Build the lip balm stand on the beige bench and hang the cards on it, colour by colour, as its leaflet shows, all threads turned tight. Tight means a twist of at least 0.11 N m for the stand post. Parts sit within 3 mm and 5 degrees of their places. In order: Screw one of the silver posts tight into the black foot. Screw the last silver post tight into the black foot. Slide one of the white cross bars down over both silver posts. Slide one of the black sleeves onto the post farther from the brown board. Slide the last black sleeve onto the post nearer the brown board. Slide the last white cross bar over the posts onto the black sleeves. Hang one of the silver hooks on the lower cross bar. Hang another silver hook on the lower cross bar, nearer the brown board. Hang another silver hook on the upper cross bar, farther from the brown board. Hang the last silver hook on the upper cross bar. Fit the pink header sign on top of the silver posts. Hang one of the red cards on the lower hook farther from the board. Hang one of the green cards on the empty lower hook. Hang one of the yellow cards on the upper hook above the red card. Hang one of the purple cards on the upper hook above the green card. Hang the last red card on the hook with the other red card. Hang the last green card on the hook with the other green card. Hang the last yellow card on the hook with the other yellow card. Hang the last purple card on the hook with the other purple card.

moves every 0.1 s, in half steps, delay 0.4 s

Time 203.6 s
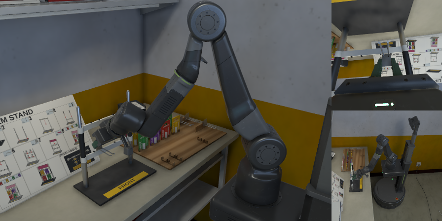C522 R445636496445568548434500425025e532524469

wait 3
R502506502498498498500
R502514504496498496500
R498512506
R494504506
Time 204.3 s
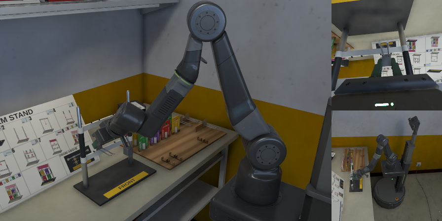C522 R445636496445568548434500425025e532524468

R494500506
R496498506
R500498504
R502502502
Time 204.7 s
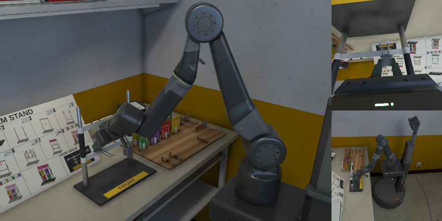C522 R444638497446570547434500425025e531525469

R502506502
R502510500
R502512500
R502512500
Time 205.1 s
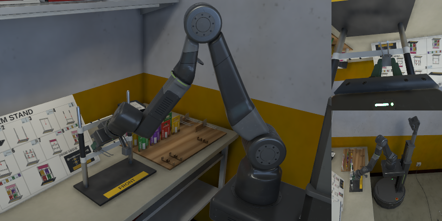C522 R443638497446570547434500425025e530525470

R504510500
R502512500
hold
hold
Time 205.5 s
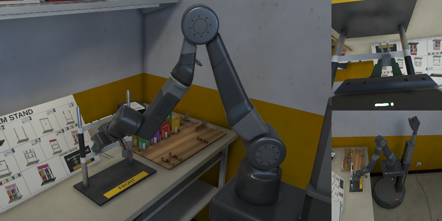C522 R443641497446570547434500425025e528526470

R502500500
R502490500
R502484500498500498500
R502480500
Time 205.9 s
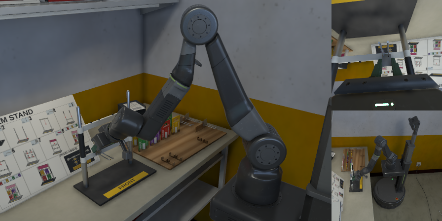C522 R443641497445569548434500425025e527527470

R502480500
R504480500
R506486496
R510494494
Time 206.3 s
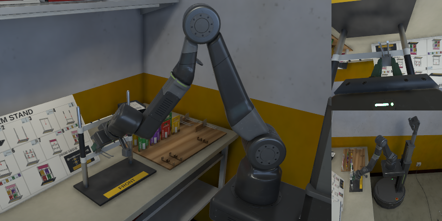C522 R443639497446570547434500425025e529526470

R508498496
R504498498
hold
hold
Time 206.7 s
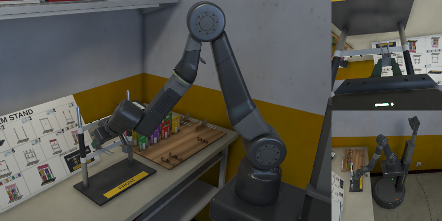C522 R444636497446570547434500425025e532524469

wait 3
R502506500
R504512500498500498500
R500510504
R494504506
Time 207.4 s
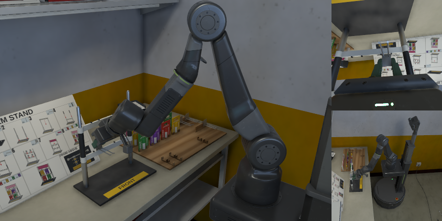C522 R445636496446570547434500425025e533524469

R494502506
R498500506
R500500504
R502502502
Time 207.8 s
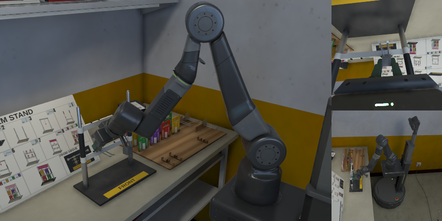C522 R444638497447571546434500425025e531525469

R502506500
R502510500
R502512500
R502512500
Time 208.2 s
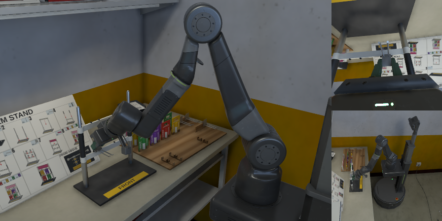C522 R443639497447571546434500425025e530525469

R504510500
R502512500
R502512500
hold
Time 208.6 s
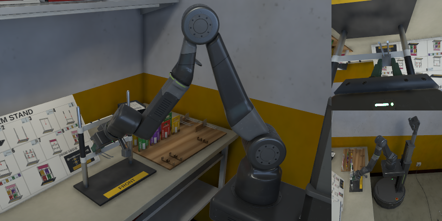C522 R443641497447571546434500425025e528526470

hold
R502506502
R502502502498500498515
hold
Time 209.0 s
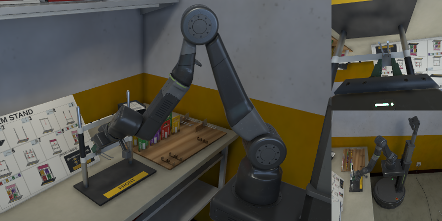C522 R443641497446570547434500425025e528527470

R502500500
hold
hold
R502500502
hold
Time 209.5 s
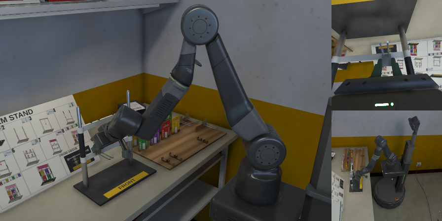C522 R443641497447570547434500425025e528527470

hold
hold
hold
hold
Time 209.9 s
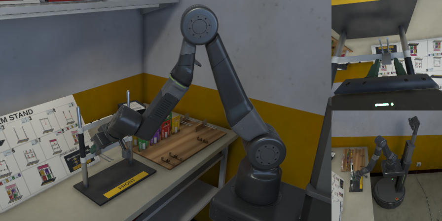C522 R443642497447571546434500425040e528527470

hold
R508490494
R518478489
R533462481500500498500
R545450481498500496500
R556448496494498494500
R564450516490498492500
R563458528490498492500
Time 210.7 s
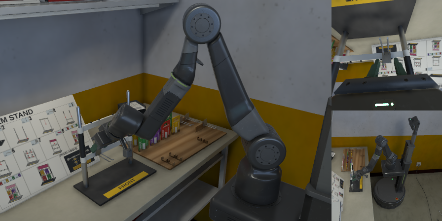C522 R445639496447571546434500425040e530525469

R559466532490498492500
R561474542492498492500
R566480552492498492500
R572488562494498492500
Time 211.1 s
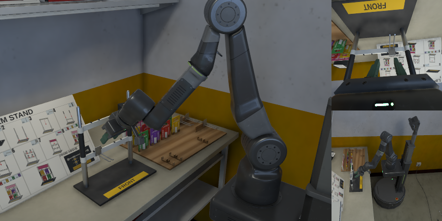C522 R456629495450575543435500424040e547518467

R574496570496498494500
R572502576496500494500
R572508576
R568510574498500496500
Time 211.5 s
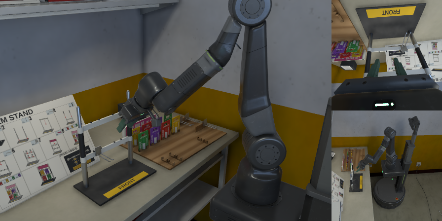C522 R470622504453581536437498423040e562513469

R564512574
R558512570
R556512566500502498500
R552512564
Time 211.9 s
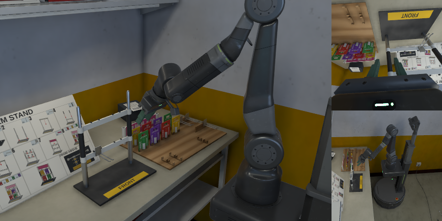C522 R485623520456583533438498422040e571512471

R550514564
R550514564
R550516562
R550516562
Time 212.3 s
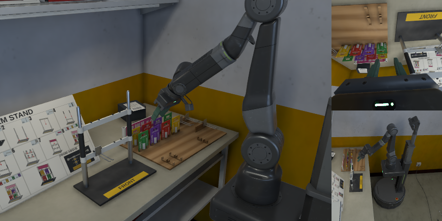C522 R498626535456584532438498422040e573512473

R554518564
R556520568
R560520570502500500500
R562524570504500500500
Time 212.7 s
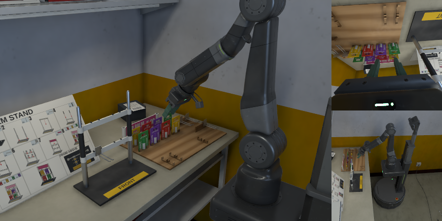C522 R509629549457584532437498422040e571512478

R566526572504502502500
R566526572504502502500
R568528572506502504500
R568530570508502506500
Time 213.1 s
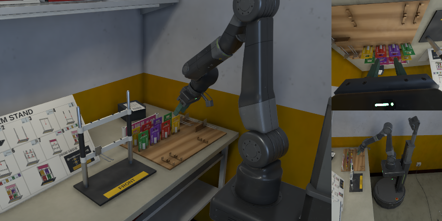C522 R521633564457584533437498422040e570514487

R568532568508502506500
R568534566510502508500
R568534564510502510500
R566534560512502510500
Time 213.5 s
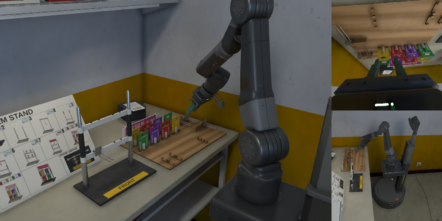C522 R536639580455582536436499423040e571518501

R560534554512502510500
R551528542512502510500
R537520527510502508500
R520512515506502504500
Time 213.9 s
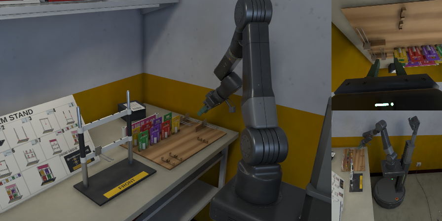C522 R551647596450576541435499424040e577524518

R508506504502502502500
R502502500
hold
hold
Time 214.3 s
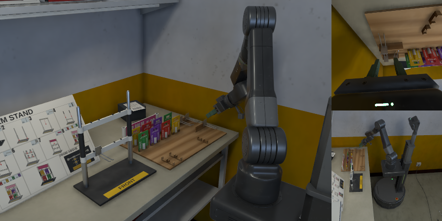C522 R562654606445569548434500425040e586531530

hold
hold
hold
R498498496
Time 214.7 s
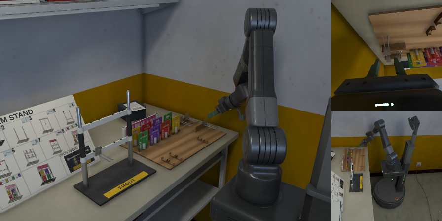C522 R563655607445568549434500425040e588533532

R496498494
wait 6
R496504502
R492512508
R486522514
R481528515
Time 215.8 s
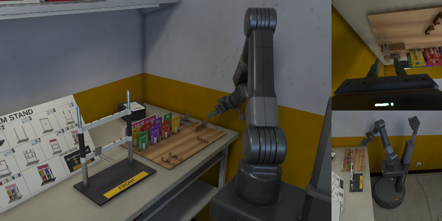C522 R563655606445568549434500425040e587532531

R481528515
R482528513
R484522511
R490514508
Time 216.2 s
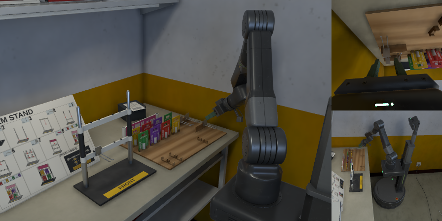C522 R560658609445568549434500425040e586535534

R496506502
hold
hold
R500498498500500500460
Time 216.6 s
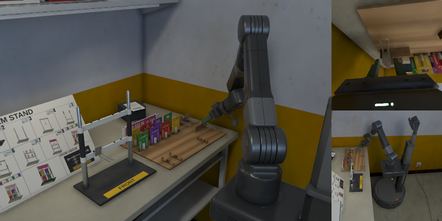C522 R557664612445568549434500425040e585539540

hold
hold
hold
hold
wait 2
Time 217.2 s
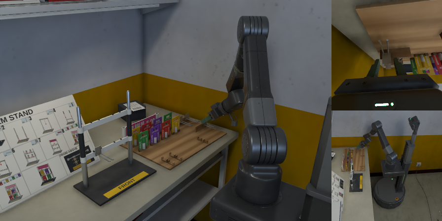C522 R556665612445568549434500425040e584540541

hold
R500486498
R500474496
R498456494
R494440492500500498500
R485428477496502494500
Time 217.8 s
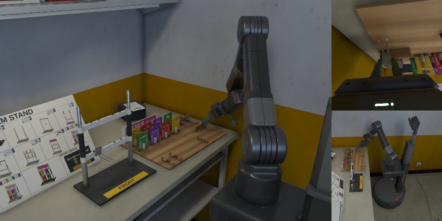C522 R556665612445568549434500425025e584540541

R473424463492506490500
R465428455490506488500
R464434451492506490500
R460442443492506492500
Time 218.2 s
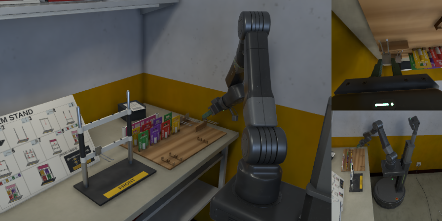C522 R556656612445568549434500425025e583534534

R452448432494504492500
R446454424496502494500
R445460420496502496500
R445464420496502498500
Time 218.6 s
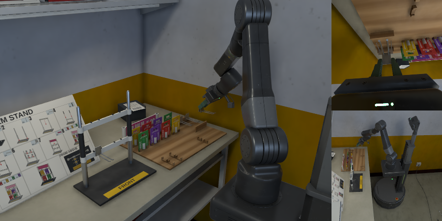C522 R549640603453575547431501428025e576523516

R445468420498502498500
R446474424
R450478428498500500500
R454482434498500500500
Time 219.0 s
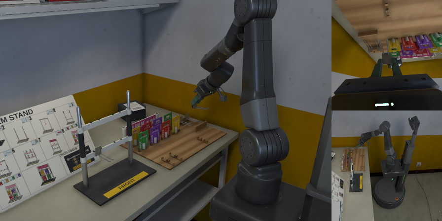C522 R538630587458579545429502430025e572516496

R458482439
R460484443
R460486445
R460488445
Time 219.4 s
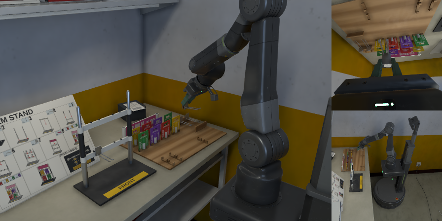C522 R526624570459580544428502430025e574513481

R460490447
R458492447
R456496445
R452498444500498502500
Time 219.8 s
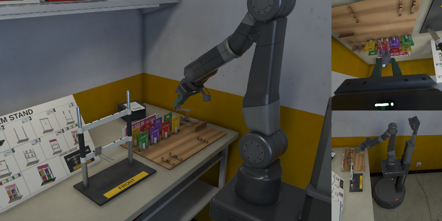C522 R517621557460580544428502430025e577512473

R450500446
R448504446502498504500
R446506446502498504500
R444510446500498504500
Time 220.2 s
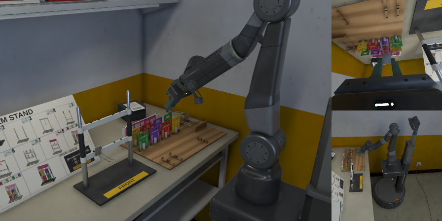C522 R508619545460580544428503430025e579511470

R444514448502498504500
R442518452502496504500
R441522456502496506500
R441524460502496506500
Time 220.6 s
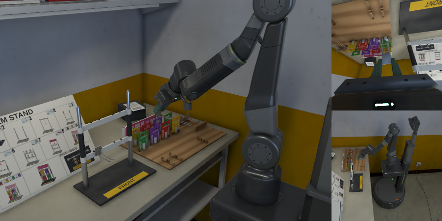C522 R496619533458579545429502429025e577512470

R441528462504496506500
R437532464504496506500
R437536466504496508500
R447532474504496508500
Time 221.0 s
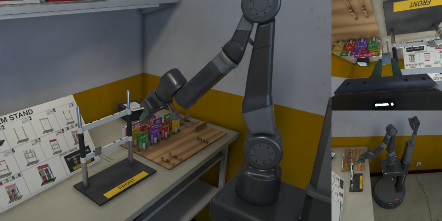C522 R484623522454576546431502428025e568513472

R460526485502496506500
R478516491
R490506496
R496500500
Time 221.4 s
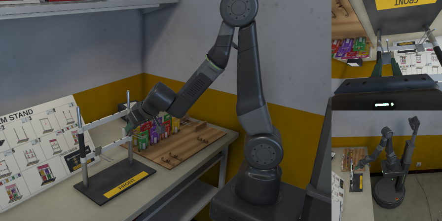C522 R470630513450573547433501426025e554516475

hold
hold
hold
hold
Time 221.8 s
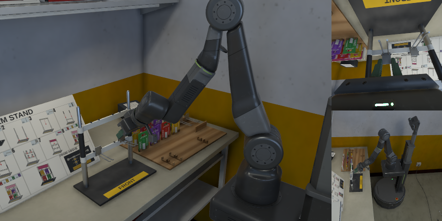C522 R464634511447571546434500425025e547518477

hold
R504500502
R506500502
hold
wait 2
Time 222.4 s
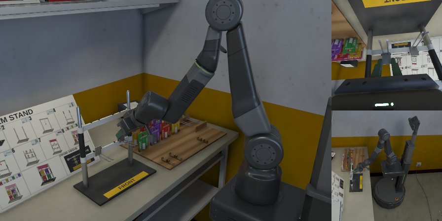C522 R464634511447571546434500425025e546518477

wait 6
R496502504502500500500
R492506508
R488510512
R488508514
R490504512
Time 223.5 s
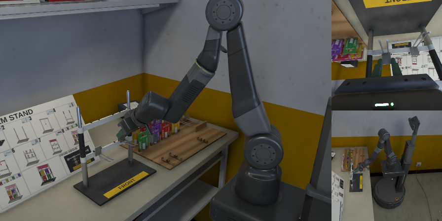C522 R464634511447571547434500425025e547518477

R492502510
R494502506
R496500504
R498500502
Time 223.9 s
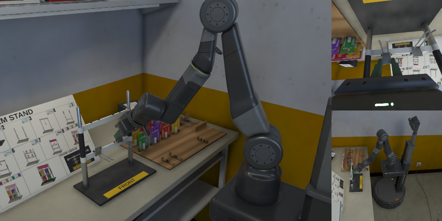C522 R461636514447571547434501425025e543520479

R500502502
R500506502
R500508502
R502512500
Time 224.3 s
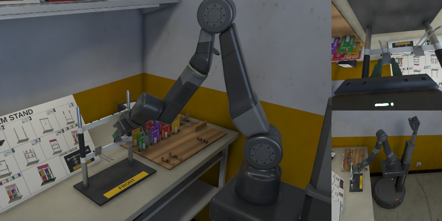C522 R460637515447571547434501425025e542521480

R502514500
R502512500
R502508500
R502504500
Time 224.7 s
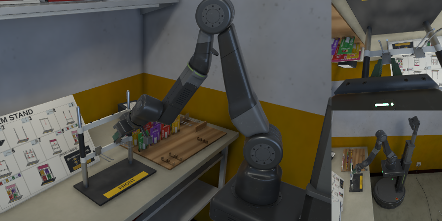C522 R460639515447571547434501425025e540521481

hold
hold
R502502500500500500515
hold
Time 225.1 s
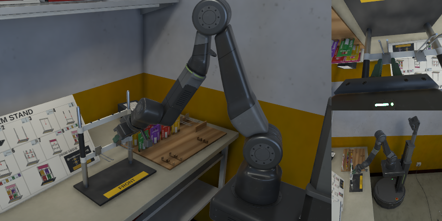C522 R460641515447571547434500425025e538522482

hold
hold
hold
hold
R508490492
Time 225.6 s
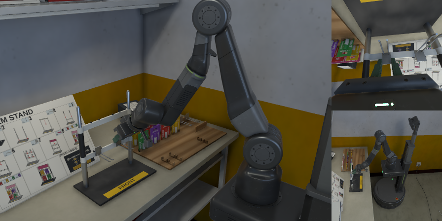C522 R460641515447570547434500425035e538522482

R518478487
R533460481
R547446481498502498500
R558440498
R564442516496502496500
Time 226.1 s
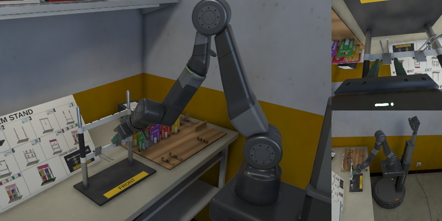C522 R460641514447571547434500425040e539522482

R559450528496502496500
R553458530496502496500
R549462534496504496500
R547466538496504496500
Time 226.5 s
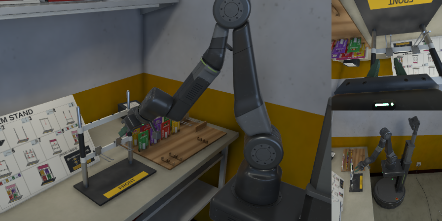C522 R470630512448571547433500425040e554516475

R549472546498502496500
R548478554
R548482562500502498500
R546486566
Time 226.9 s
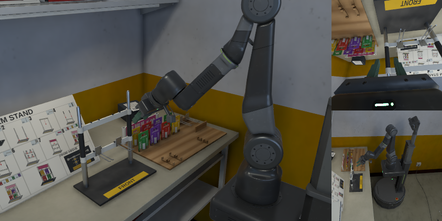C522 R482620518451574545432499426040e571512471

R542490565500502498500
R540494565
R536498565500502498500
R534500563
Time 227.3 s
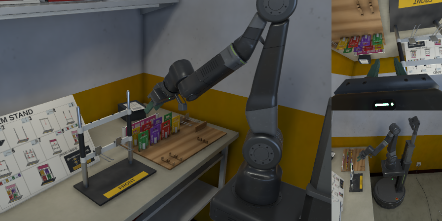C522 R492615530452576544432499427040e580511469

R532502563
R532502563
R532504565
R532506565502500500500
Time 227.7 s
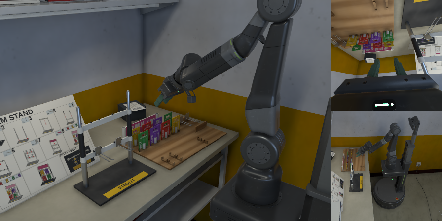C522 R501614544452576544431499427040e580511469

R534510569
R536512573
R535516579502500500500
R537524583
